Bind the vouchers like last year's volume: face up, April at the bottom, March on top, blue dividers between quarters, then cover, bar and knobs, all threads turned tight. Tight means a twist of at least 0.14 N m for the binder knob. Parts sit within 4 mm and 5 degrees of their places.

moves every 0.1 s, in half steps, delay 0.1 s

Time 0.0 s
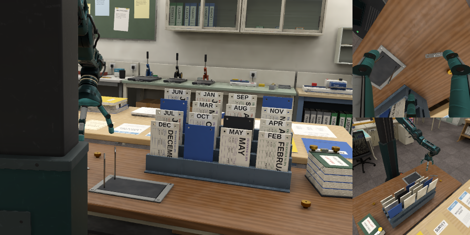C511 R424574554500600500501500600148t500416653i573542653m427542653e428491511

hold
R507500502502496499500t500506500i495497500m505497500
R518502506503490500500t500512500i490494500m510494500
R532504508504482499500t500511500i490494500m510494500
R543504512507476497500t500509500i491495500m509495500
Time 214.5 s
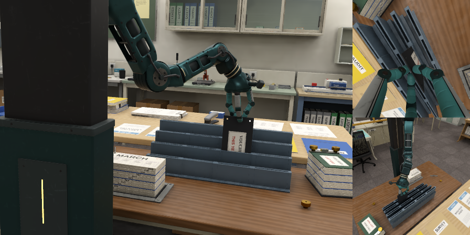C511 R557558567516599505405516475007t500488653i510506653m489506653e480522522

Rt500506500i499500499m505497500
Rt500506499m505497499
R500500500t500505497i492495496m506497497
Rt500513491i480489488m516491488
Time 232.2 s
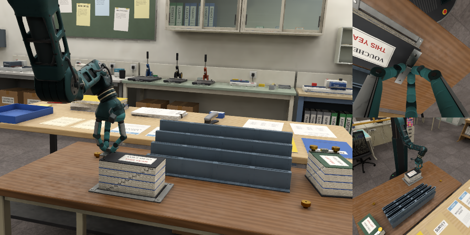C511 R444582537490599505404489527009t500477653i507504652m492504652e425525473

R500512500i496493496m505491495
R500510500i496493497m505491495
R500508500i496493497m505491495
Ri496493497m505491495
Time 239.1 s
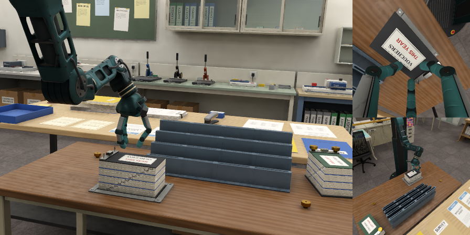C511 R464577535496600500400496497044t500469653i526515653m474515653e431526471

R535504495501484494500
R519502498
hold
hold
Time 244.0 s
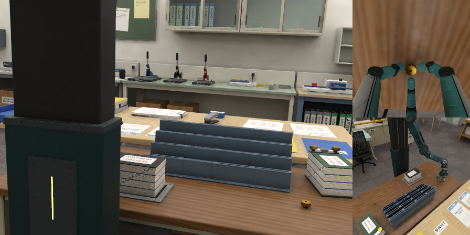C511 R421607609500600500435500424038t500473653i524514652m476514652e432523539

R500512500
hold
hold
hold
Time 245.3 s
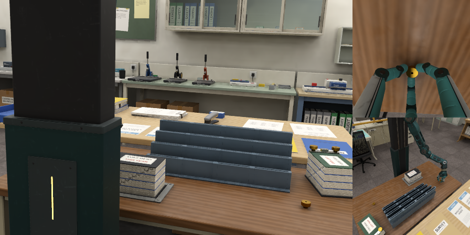C511 R422609609500600500435500424023t500482653i518510653m482510653e431522541

Rt500512494i486492492m515491492
Ri486492493
Rt500509495i489494494m513493493
R501494502t500507497i491495496m511494495
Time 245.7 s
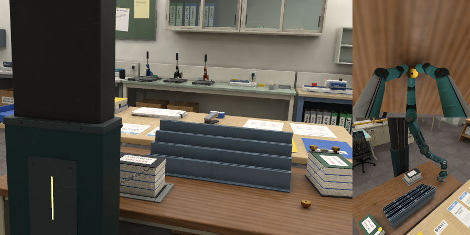C511 R421610609500600500435500424020t500484652i516510652m483510653e431522541

R501484502
R500472500
R500464497
R499456498
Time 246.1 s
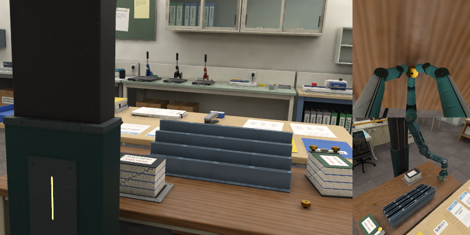C511 R422605610500600500435500424020t500483652i517510652m483510653e432523539

R500446500
R500436500
R500428500
R500430500t500509496i489494495m512493493
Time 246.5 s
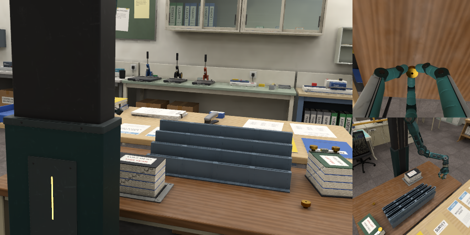C511 R421593609500600500435500424020t500483652i517510652m483510653e433525535

R500440500t500510496i488493495m513492493
R500460500t500511495i487493493m515492492
hold
Ri487493493
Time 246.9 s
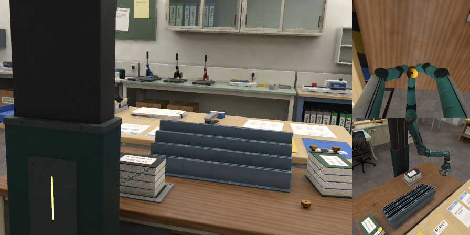C511 R421582609500600500435500424020t500483652i517510652m483510652e434526534

Rt500509496i489494495m512493494
Rt500507497i491495496m510494495
R500494500
R500480500e498482501
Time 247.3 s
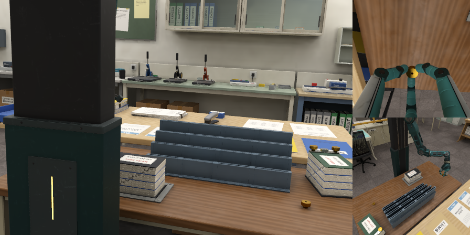C511 R421582609500600500435500424020t500483652i517510652m483510653e434526534

R500466500e498464501
R500460500e498454501
R502466499e500462500
R500478500e500478500
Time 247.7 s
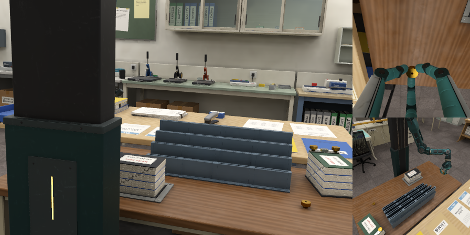C511 R421575609500600500435500424020t500483652i517510652m483510653e434520534

R500494500
hold
hold
R500498500
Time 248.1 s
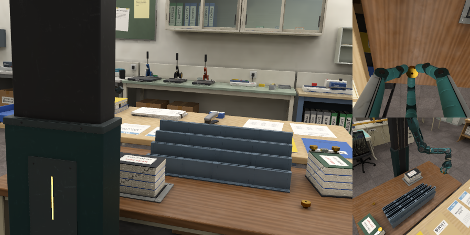C511 R421573609500600500435500424020t500483652i517510652m483510653e434517534

hold
B497500498
B489500492
B477500483
B466501475
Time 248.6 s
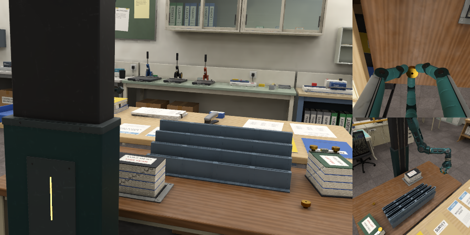C511 R422574608500600500434500425020t500483652i517510652m483510653e434517533

R501494492 B456501468
B448502463
B441502458
B436502455
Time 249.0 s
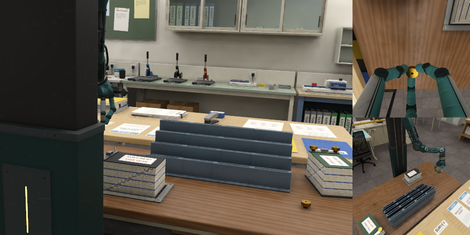C511 R430573592500600500427500431020t500483652i517510652m483510653e434517516

B433503453
B433503450
B434503452
B437503455
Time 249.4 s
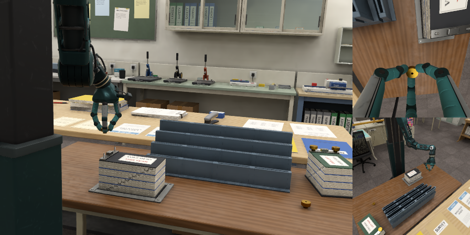C511 R437573566500600500418500442020t500483652i517510652m483510653e431517490

B443502459
B450502465
B459501471
B469501477
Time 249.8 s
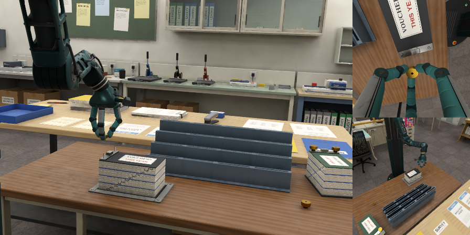C511 R441573541500600500412500453020t500483652i517510652m483510653e425517467

B480501485
R501502504 B491500494
hold
hold
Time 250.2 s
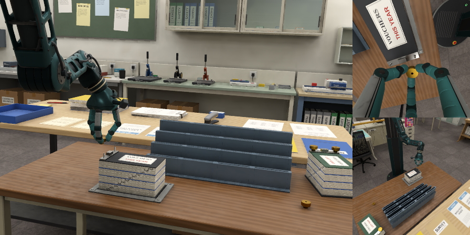C511 R441573532500600500410500457020t500483652i517510652m483510653e422517459

Ri490496496m511494494
hold
hold
Ri490496496
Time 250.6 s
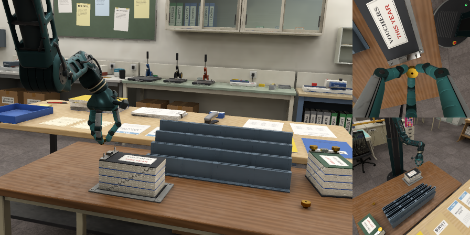C511 R441573533500600500410500457020t500483652i517510652m483510652e422517459

Ri490496496
Ri490496496
Ri490496495
R502498499i490496495
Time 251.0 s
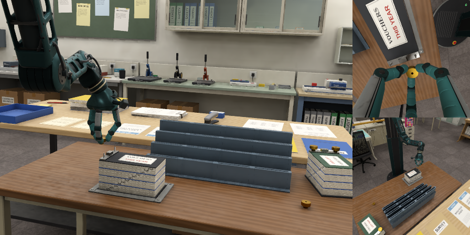C511 R441573533500600500410500457020t500483652i517510652m483510652e422517459

R504488489500496500500i490496495
R509480480500494500500i490496496
R513480474500492500500i490496496
R513486472500492500500i490496496
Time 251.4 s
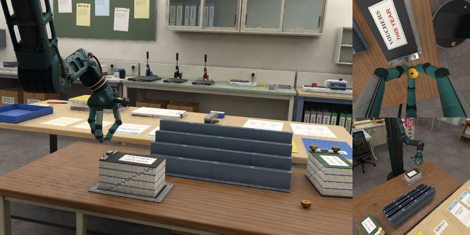C511 R442571531500600500411500455020t500483652i517510652m483510652e422518457

R511504481500494500500i490496496m511494495
R504520492i490496496
R500518497i490496495
R498508501i490496495
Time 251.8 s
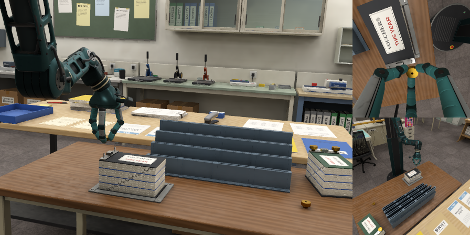C511 R444571527500600500413500451020t500483652i517510652m483510652e423520453

Ri490496495
Ri490496496
Ri490496496
R502502499i490496496
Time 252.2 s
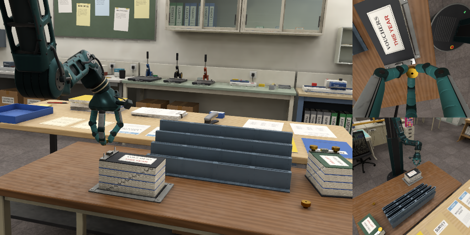C511 R444573527500600500413500451020t500483652i517510652m483510652e423520452

R501508502i490496496
R501510502i490496496
R501510502i490496496
R500510500i490496496
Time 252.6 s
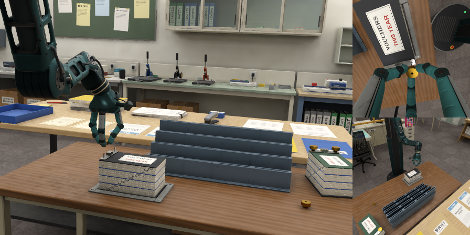C511 R444574527500600500413500451020t500483652i517510652m483510652e423520453

R502510499i490496496
R502510499i490496496
R500510500i490496496
R501510502i490496495
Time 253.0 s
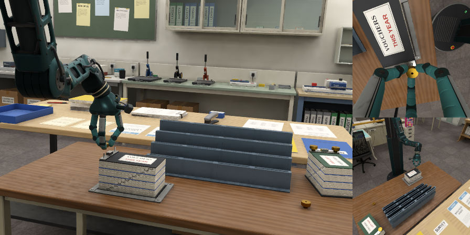C511 R444576527500600500413500451020t500483652i517510652m483510652e423520453

R501510502i489496495m511494495
R500508500i489496495m511494495
R500508500i490496496
R500508500i490496496
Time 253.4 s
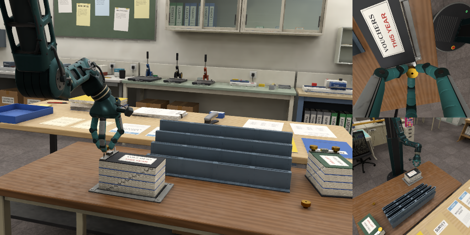C511 R444578527500600500413500451020t500483652i517510652m483510652e423520453

R500508500i490496496
R500508500i490496496
R500510500i489496495
R500510500i489496495
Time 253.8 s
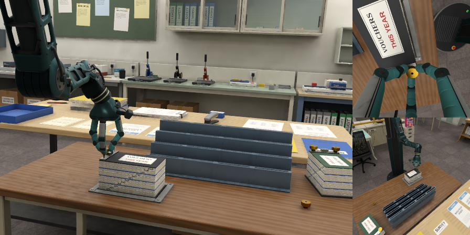C511 R444580527500600500413500451020t500483652i517510652m483510652e423520453

R500508500i489496495
R500504500i490496496
Ri490496496
Ri490496495
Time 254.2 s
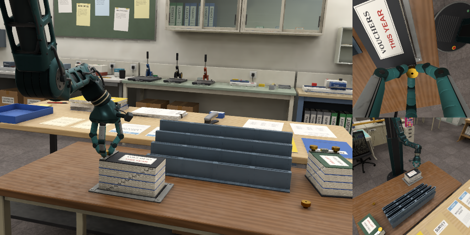C511 R444582527500600500413500451020t500483652i517510652m483510652e423520453

Ri489496495
R502500499500504500500i489496495
R502500499500540500500i490497495
R502500499498582501500i490497495m512494494
R502500499497602500500i489496496m513494494
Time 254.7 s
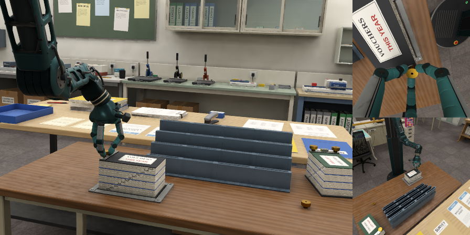C511 R444582527500600500405500469020t500483652i516510652m483510652e423519455

R502500499499606498500t500509496i488496495m514493493
R502500499499608498500t500510496i486495494m515492492
R503500500500608500500i485494493m516492492
R503500500500608500500i485494493m515492492
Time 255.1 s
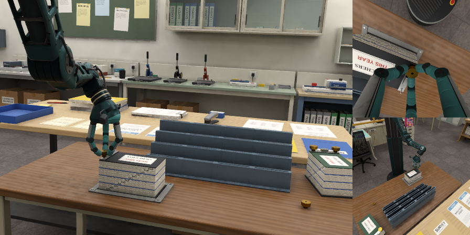C511 R444582527500600500411500546020t500484652i517510652m483510652e423512468

R503498500500608500500i485494493m515492492
R503500500498608501500i485494493m515492492
R503500500498608501500i485494493m515492492
R503498500500610500500i485494493m515492492
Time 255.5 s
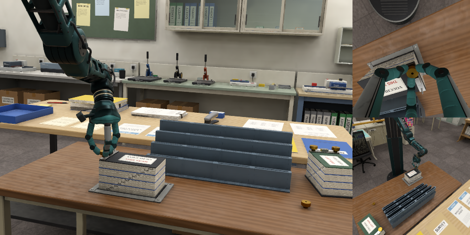C511 R444582526500600500471500596020t500484653i517510652m483510652e428502481

R504498499501610502500t500510495i485494493m515493492
R504500499501608502500i485494493m515493493
R504500499501608502500i485494493m515493493
R503500500503610500500i485494493m515493493
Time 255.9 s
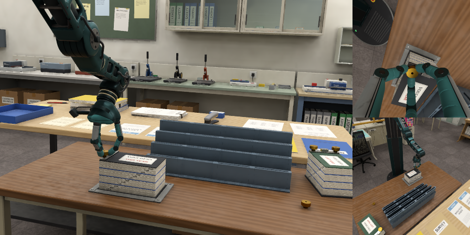C511 R444582526501600499548500588020t500483652i517510652m483510652e436497484

R503500500503610500500i485494493m514493493
R503500500501610502500i485494493m514493493
R503500500501610502500i485494493m515493493
R503500500503610500500i485494493m515493493
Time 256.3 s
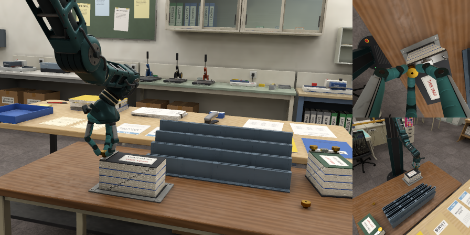C511 R444582526500600499596500527020t500483652i517510652m484510652e438506473

R503500500502608499500i485494493m515493493
R503500500502608499500i485494493m515493492
R503500500503610500500i485494493m515493492
R503498500504610499500i485494493m515493492
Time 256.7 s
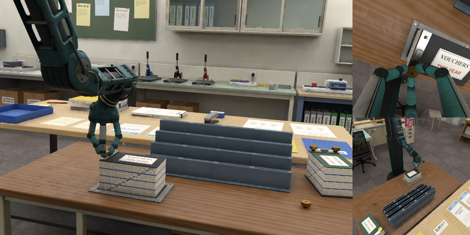C511 R444582527500600498587499450020t500483652i517510652m483510652e435515460

R500498500503610497500i485494493m515493492
R500500500503608497500i486494493m515493492
R500498500503602497500i486494493m515493492
R500498500504568499500i485494493m515493492
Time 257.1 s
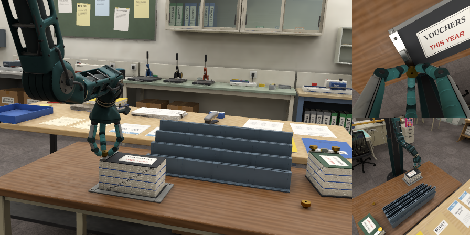C511 R444582527500600499525499403020t500483652i517510652m483510652e429521449

R498498501504528499500i485494493m515493492
R498498501502506499500i485494493m515493492
Ri485494493m515493492
Rt500509496i487495494m513494494
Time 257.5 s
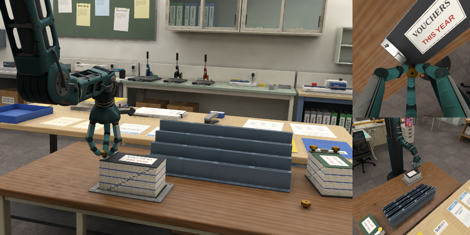C511 R444582527500600499504499400020t500483652i517510652m483510652e427522446

R498498501502504499500t500504499i495498498m505497498
R500498500500506500500t500499500i501500500m499500500
R500498500500506500500t500499500
Rt500498500i501501500m499501500
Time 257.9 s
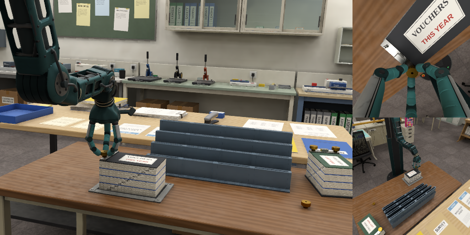C511 R444582527500600499501499400023t500482653i518510653m482510653e426522446

R499498498t500498500i502501500m498501500
R502494496500496500500t500495500i504502500m496502500
R503494497500466500500t500493500i505503500m495503500
R502498499500428500500i504502500m497502500
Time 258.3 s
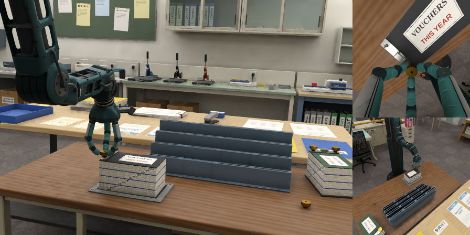C511 R444581527500600499504499400029t500478653i521512653m480512653e426522446

R501500502500402500500i501501500
R501500502500392500500
R501498502500390503500
R501500502500388503500
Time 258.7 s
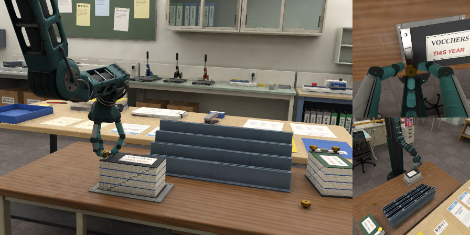C511 R444581527501600500569499427036t500474653i523513653m477513653e431520451

R501500502500388500500
R501498502500388500500
R500498500498390501500
R500500500498390501500
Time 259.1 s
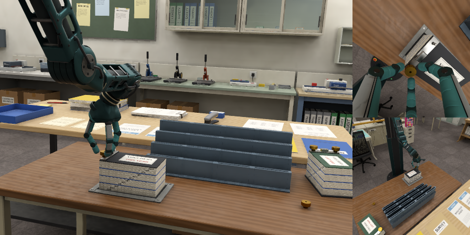C511 R444581527501600501600499501036t500474653i523513653m477513653e437512464

R500500500498388501500
R498498501497390500500
R498498501499390498500
R498498501500388500500
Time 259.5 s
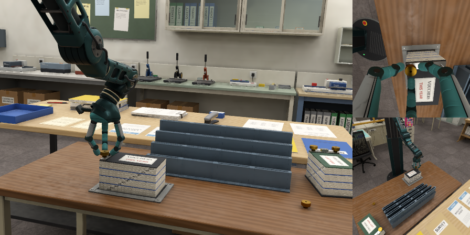C511 R444581527500600500567500574036t500474653i523513653m477513653e438502479

R500500500500388500500
R500500500500388500500
R500500500500390500500
R498500501502390499500
